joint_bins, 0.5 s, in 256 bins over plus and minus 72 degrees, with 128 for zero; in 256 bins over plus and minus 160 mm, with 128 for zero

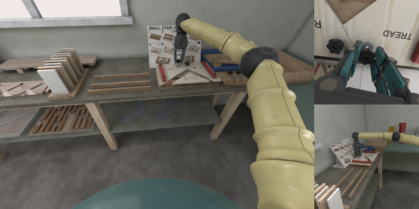R joints 100 24 86 54 97 95 -144, 987 -192 90, 1 -1 -100, 10 100 -1, 30. Torso joints 405. Base. Head -2 45. Camera 131 -4 494, 71 -3 -71, -4 -100 0

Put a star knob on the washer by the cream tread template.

127 129 127 131 128 127 132 46 128 128 128 128 128 128
